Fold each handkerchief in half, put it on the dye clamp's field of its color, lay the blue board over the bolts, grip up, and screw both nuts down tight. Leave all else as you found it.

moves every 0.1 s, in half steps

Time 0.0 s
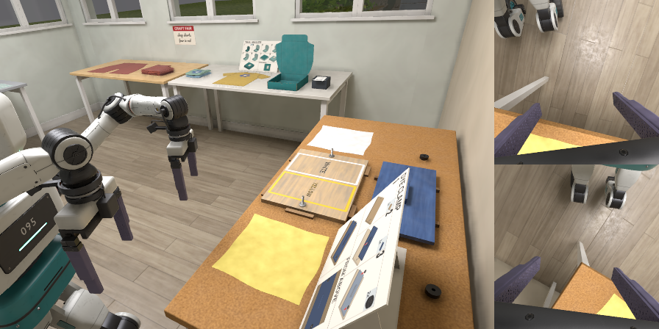C530 R422622362500600500509500600128e370568310 L445638454500600500509500600128e387584500

hold
R500496500 L500496500
R500486500e500486500 L500486500e500486500
R500474500e500472500 L500474500e500472500
R500464500e500464500 L500462500e500462500
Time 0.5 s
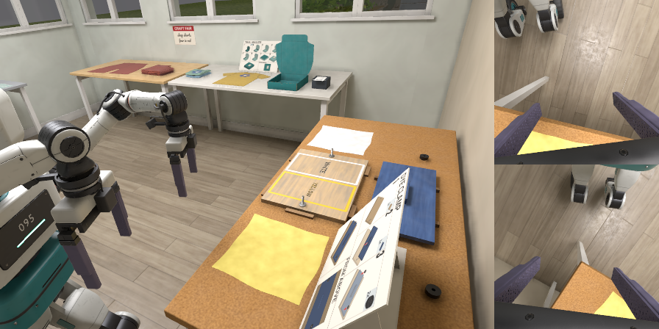C530 R422618362500600500509500600128e370565310 L445634454500600500509500600128e387581500

R500454500e499460502 L500454500e501460498
R500450500e499458502 L500450500e501458498
R500454500e499458502 L500454500e501458498
R500460500e500460500 L500458500e500458500
R500460500e500460500 L500460500e500460500
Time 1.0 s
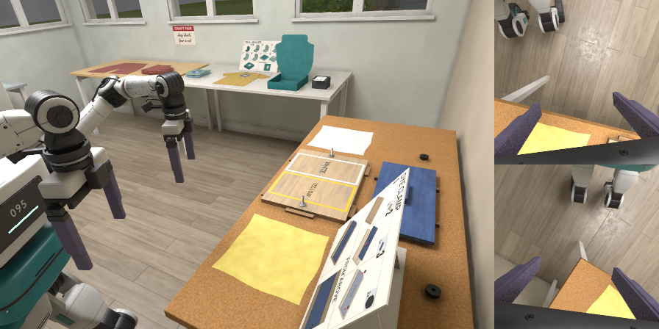C530 R422605362500600500509500600128e370554311 L445621454500600500509500600128e387569499

R500464500e501462498 L500464500e500460500
R500464500e501462498 L500464500e500462500
R500462500e500460500 L500462500e500462500
R500458500e500460500 L500460500e500460500
R500460500e500460500 L500462500e500460500
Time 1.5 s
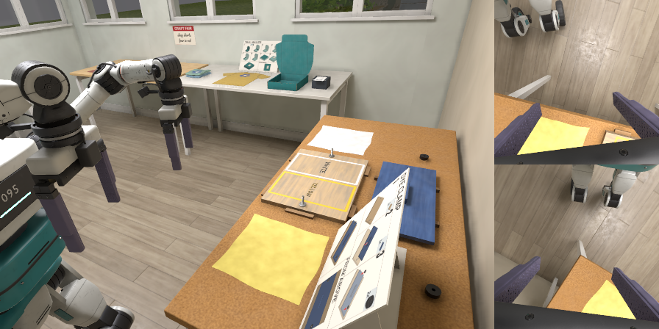C530 R422593362500600500509500600128e370543310 L445610454500600500509500600128e387558499

R500460500e500460500 L500460500e500460500
R500462500e500460500 L500462500e500460500
R500464500e500460500 L500462500e499460502
R500470500e501462498 L500468500e501462503
R500480500e500470496 L500480500e500472504
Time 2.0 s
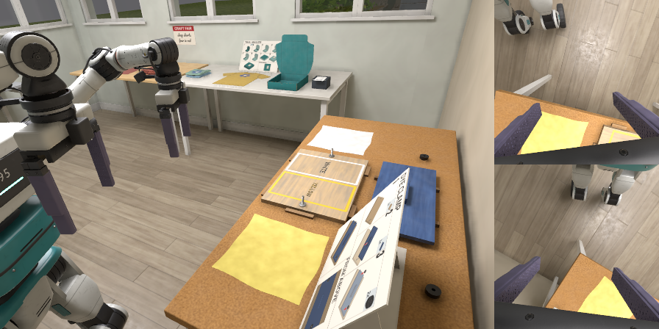C530 R422584362500600500509500600128e370531310 L445600454500600500509500600128e387547499

hold
hold
hold
R500496500
hold
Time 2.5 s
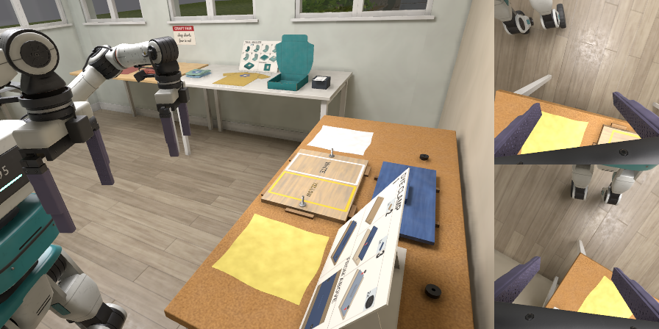C530 R422583362500600500509500600128e370530310 L445600454500600500509500600128e387546500

B500500501
R500500500 B500500508
B500500521
L499500502 B500500536
R501500503 L499500504 B500500548
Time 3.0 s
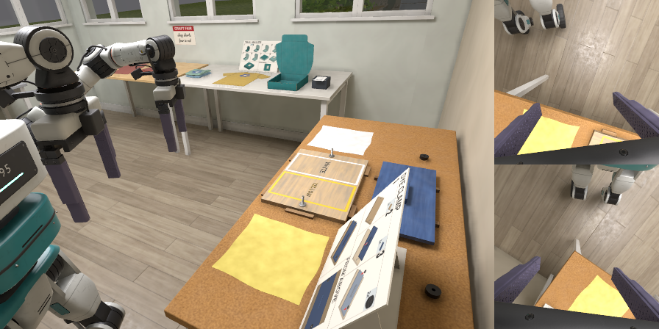C530 R425584370500600500501500600128e375530313 L440600464500600500501500600128e381546504

R501500503 L499500504 B500500558
B500500565
R499500502 L499498502 B500500570
B500500571
B500500570
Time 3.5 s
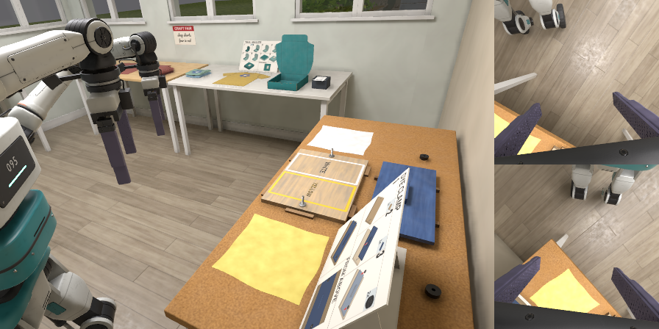C530 R429584399500600500475500597128e395530331 L419600494500600500475500597128e352546516

R500498500 B500500566
B500500560
B500500550
L501500498 B500500538
R501500498 B500500525
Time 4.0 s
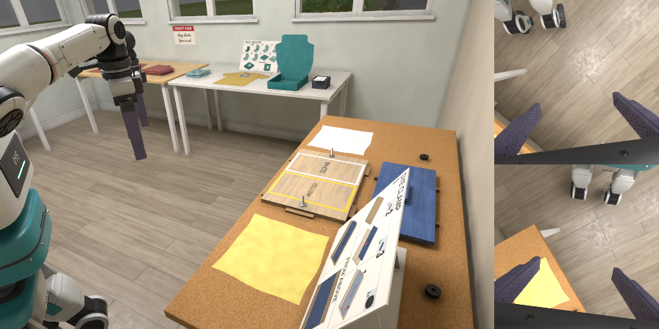C530 R426583421500600500457500590128e408530348 L398600512500600500456501590128e326546521

R501500496 B500500512
R501500496 L503500497 B506500509
B518500519
R503502503 L503502503 B533501536
B545502551
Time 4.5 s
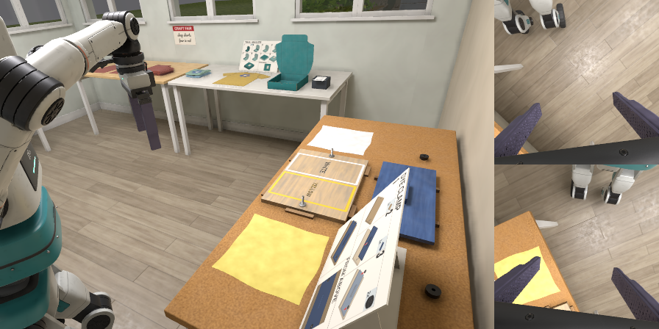C530 R433583435500600501449500586128e418530359 L397600523500600500448500586128e323546524

L500504506 B553503560
B557503564
R499500502 B557503564
B552503559
B543503550
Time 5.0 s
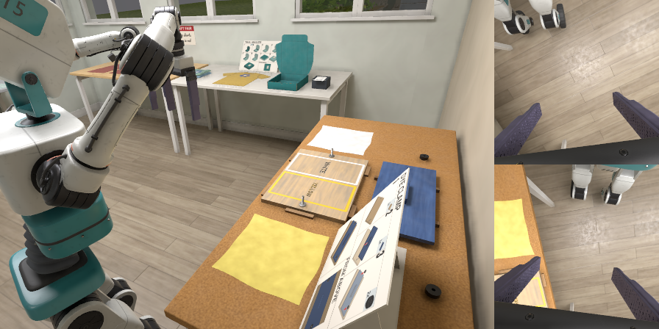C530 R446584474500600500431500573128e450530400 L392600552500600500431500573128e319546538

B531502537
B517501520
R499498493 L500496496 B506500506
L501496496 B506500499
R501498496 B514500498
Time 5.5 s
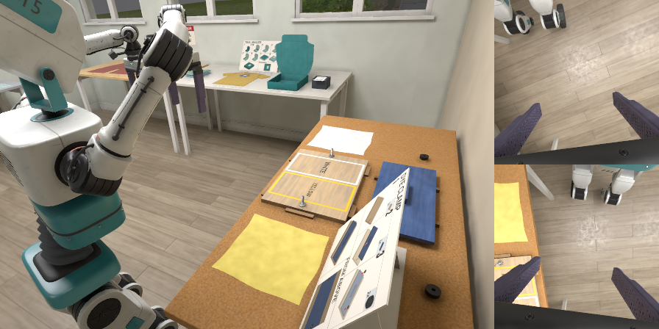C530 R449583488500600500426500568128e458530415 L389599562500600500426500567128e318546543

L503504503 B524500499
R504504506 B533499500
B541499500
B548500500
B553500499
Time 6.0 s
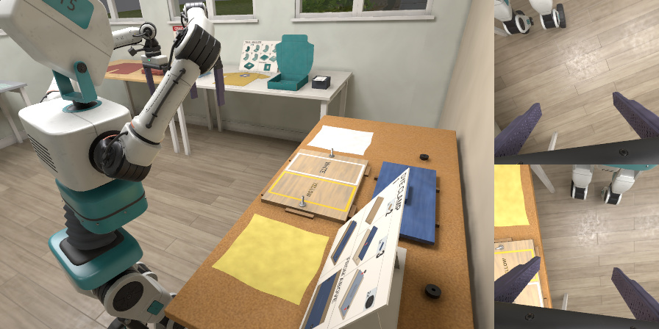C530 R464583504500600500426500568128e472530428 L405600578500600500426500568128e331546557

B557500499
B561500499
B565500499
B567500499
B568500499
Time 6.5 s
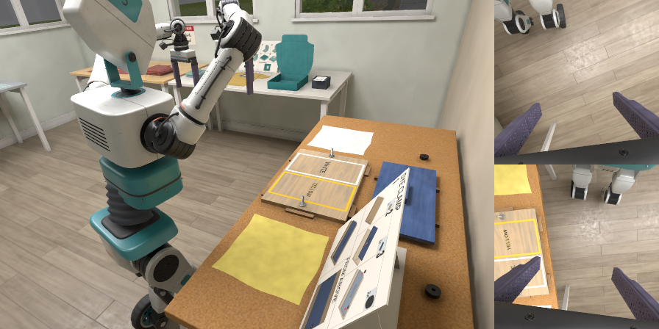C530 R489584530500600500427500568128e495530453 L430600604500600500427500568128e355546583

B568500499
B567500499
B564500499
B561500499
B557500499
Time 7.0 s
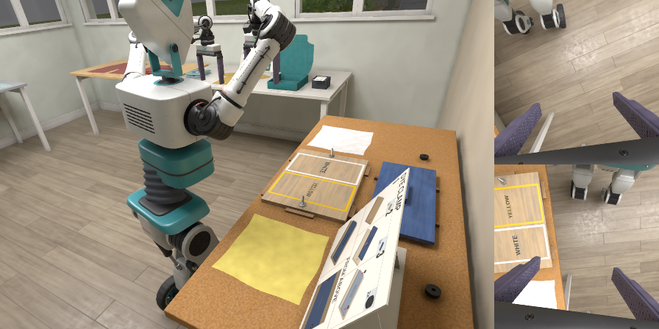C530 R514584556500600500427500568128e520530480 L455600631500600500427500568128e381546610

B552500499
B545500500
B538500500
B531500499
B524500499
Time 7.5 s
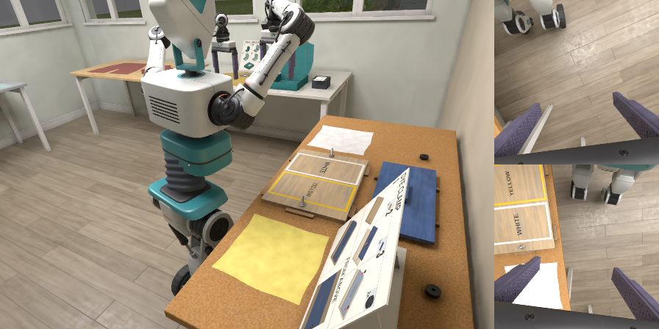C530 R528584571500600500427500568128e537530497 L470600646500600500427500568128e398546628

B515500500
B507500500
B507500493
B518500479
L506502502 B532499463
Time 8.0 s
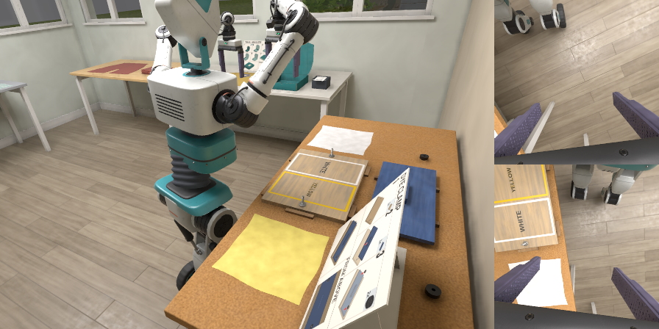C530 R536583573501600500430500572128e541530500 L481599650501600500430500571128e406546634

R509504504 B545498449
B554497440
L503500497 B558497435
B557497435
R501500498 B552497440
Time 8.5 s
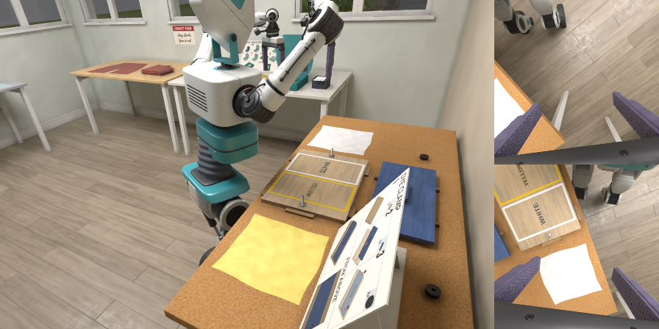C530 R572584568500600500449500586128e558530495 L536600656500600500449500586128e457546657

R499500497 B543497450
B531498464
L496498500 B517500480
R495498502 L493498501 B505500491
R497500501 L498498499 B500500500
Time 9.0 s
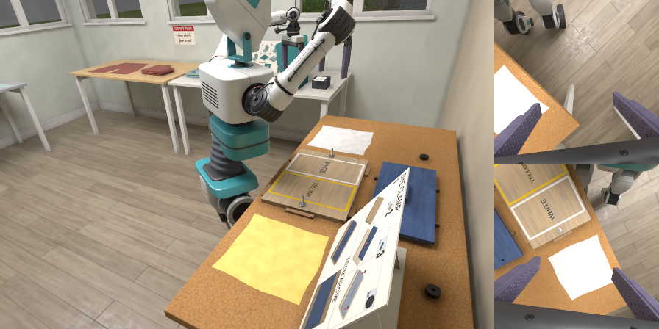C530 R583583563500600500457500590128e565530491 L555600654500600500456500590128e483546663

R501500498 L501500498500500500500
hold
hold
R496498500 L496498500
hold
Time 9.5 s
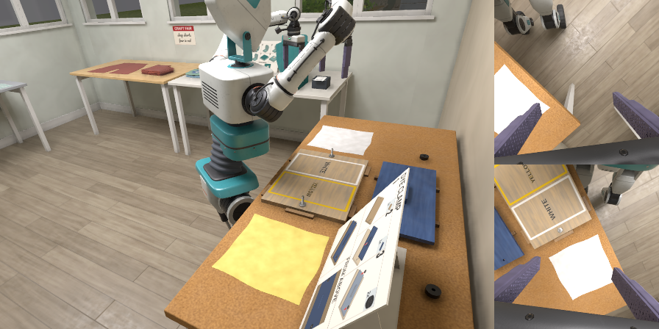C530 R584583563500600500457500590128e565530491 L556600654500600500457500590128e484546663

hold
hold
hold
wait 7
B500500503
B500500507
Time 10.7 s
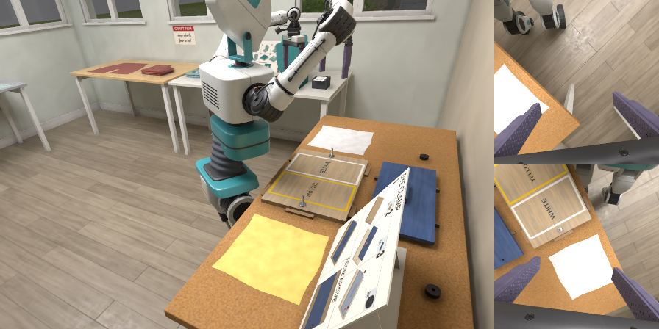C530 R584584563500600500456500590128e565530491 L556600654500600500456500590128e483546663

B500500509
B500500507
B500500497
B499500487
B498500476
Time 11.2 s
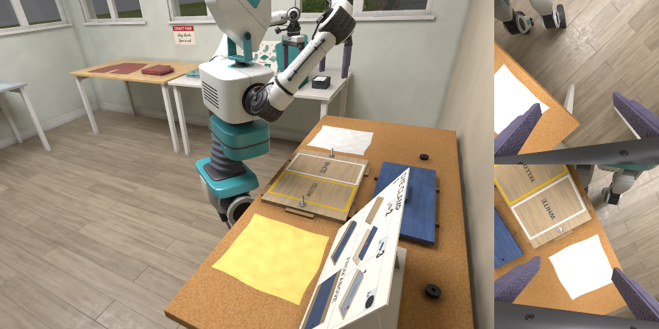C530 R584584562500600500458500591128e565530491 L557600653500600500457500590128e483546663

L501500498 B497500464
R501500498 B496500451
L503500497 B495500441
R500500496 B494500434
B494501431
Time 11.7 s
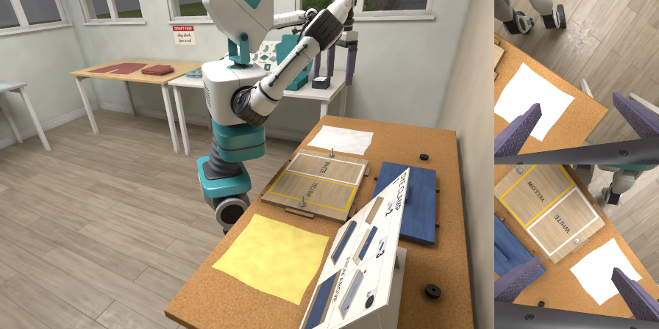C530 R583584537500600500478500598128e551530473 L577600632499600500478500597128e505546658

B494501432
B495500438
B496500446
B496500457
R501500503 L499500502 B497500471
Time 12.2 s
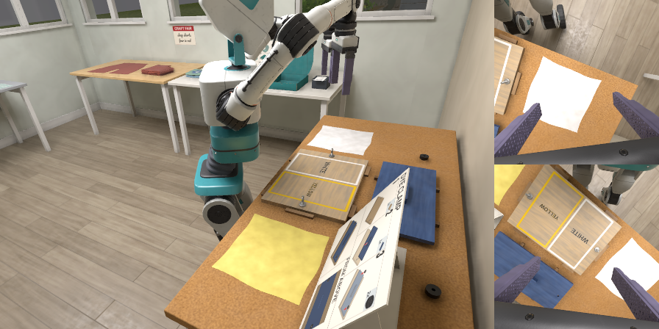C530 R577584514500600500499500600128e532530457 L591600608499600500499500600128e528546648

L499500504 B499500486
R500500504 L499500504
hold
hold
hold
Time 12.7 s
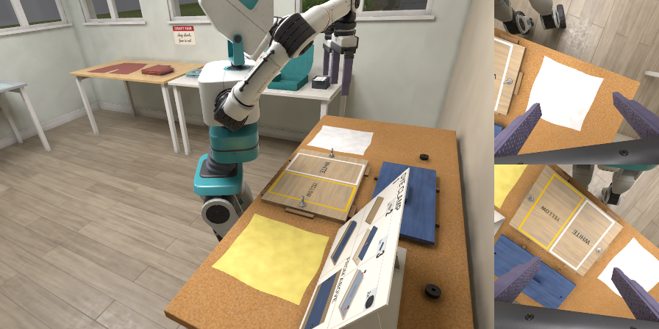C530 R577584513500600500500500600128e530530456 L592600607499600500500500600128e530546647

L500500500
hold
hold
hold
R500504504500506500500 L502502501500498500500
R503508510500512500493 L506506500500494500493
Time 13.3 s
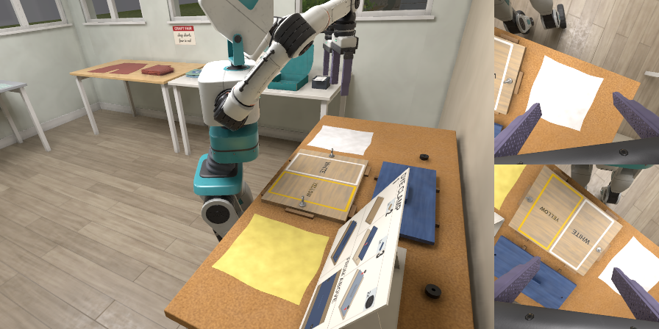C530 R577584513500600500503500600128e530530457 L592600607500600500499500600128e530546647

R505516519500520500500 L510510502500490500500
R509522525500528500487 L514514503500486500487
R510524530500532500500 L516516504500484500500
R511524532500534500495 L517516505500482500495
R511524532500534500500e505496530 L516516502500482500500
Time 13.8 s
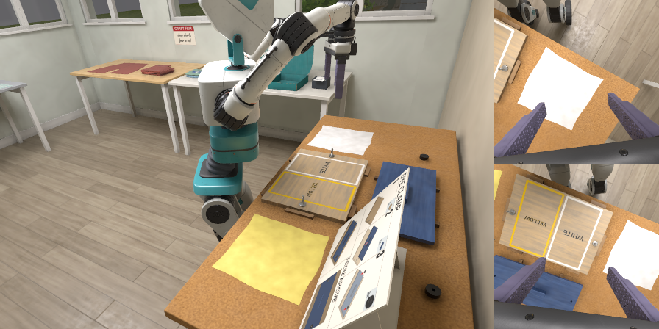C530 R580590521500600500531500595110e532530463 L596604608499600500484500599110e532547646

R510526530500534500494e503494529 L516516502500484500494
R510526530501534498500 L517514505500484500500
R509524532501534498495 L517516505501482498495
R509524532500534500500 L516516502501482498500
R511526532502534501494 L516516502500484500494
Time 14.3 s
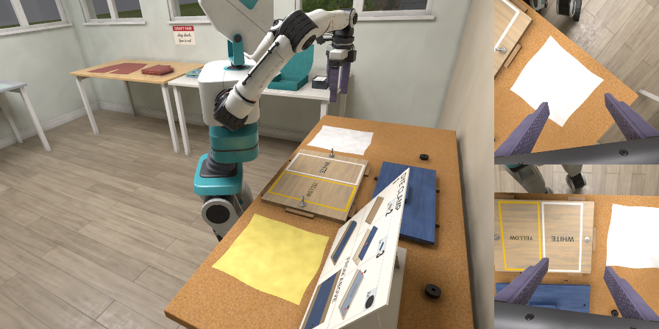C530 R582597530500600500561500579093e534529471 L601609609499600500468500595093e535549644

R511526530502534501500 L517516505500484500500
R510526530503534499495 L517516505500482500495
R509524532501534498500e502502533 L516516504500482500500
R509524532500534500494e503502536 L516516502500484500494
R510524534503534499500e504506532 L516516502498484499500
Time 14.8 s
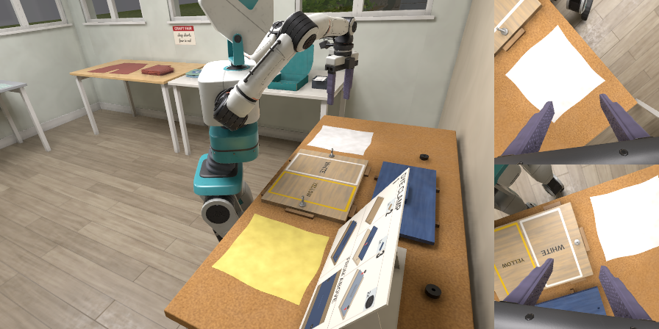C530 R585604539500600501584500554082e536531480 L606613610499600500452500588082e538551642

R511526532503534499494e506508528 L518516503499482497494
R509526532503534499500e508508529 L516516504500482500500
R510524530504534500495e510510523 L516516504500484500495
R511526530504534501500e513516522 L516518502500484500500
R511526532502534501494e514520523 L518516503500482500494
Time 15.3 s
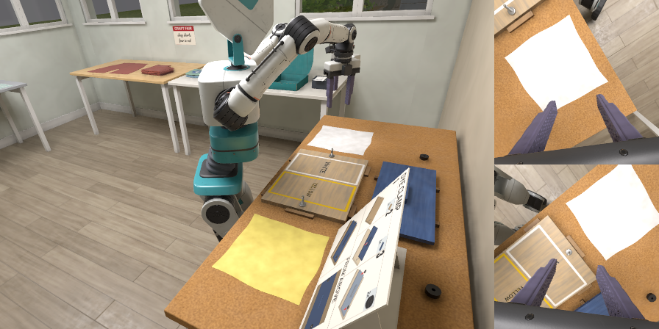C530 R588612547500600503597499523065e539534488 L610618611499600499438500579065e541553640

R511526532503534499500e511516520 L517514505500482500500
R509526532504534500495e512518518 L516516504500484500495
R509524532504534500500e514522514 L516516502500484500500
R511524532504534500494e516524513 L516516502500482500494
R511524532504534500500e516524513 L517516505500482500500
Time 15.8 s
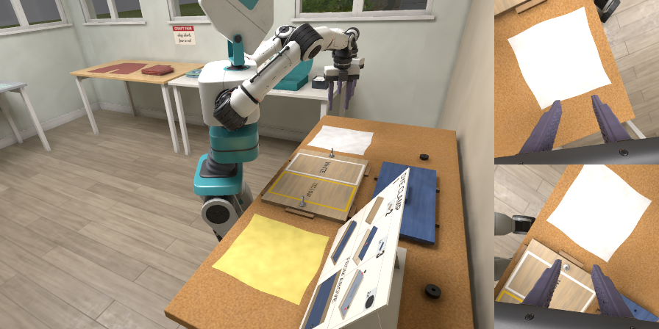C530 R591619556501600506599499490054e543540494 L615622612499600499426500567054e544555637

R510526534504534500495e516524515 L517516505501484498495
R511526532503534499500e511524520 L516516502501484498500
R511524530503534499495e509522521 L516516504500482500495
R510524530504534500500e510522517 L516516504500484500500
R510522528505530498500e510522513 L516514502500486500500
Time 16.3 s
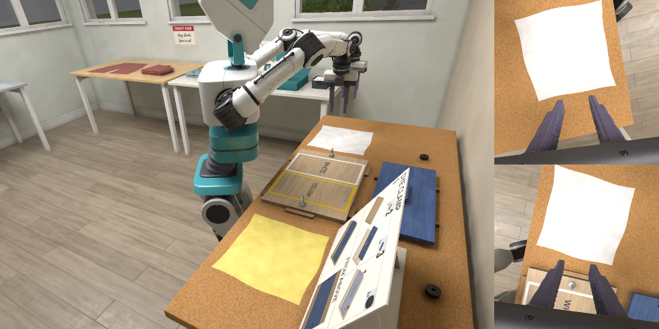C530 R593626565504600508591500458044e547547499 L619627613499600499416500554044e547558634

R506518522503522499500e509522510 L513510501500488500500
R504510512503514499500e507512505 L506506500500492500500
R502504505e504504501 L502502501
R502500501500502500497e500502500 L500500500498500499497
R500500500e502502501
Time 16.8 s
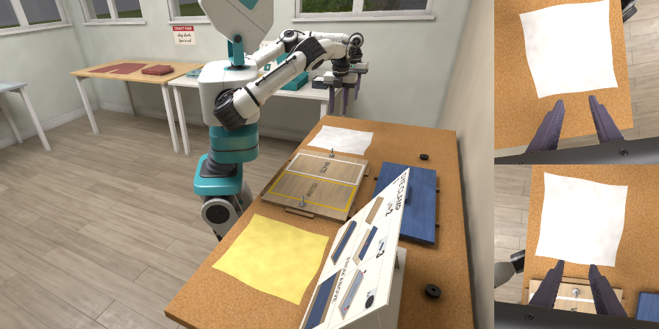C530 R594628568505599509586500450044e548550501 L621628613499600498414500550044e548559632

L500500500500500500500
hold
hold
hold
R500514500 L500514500
R500530500 L500532500
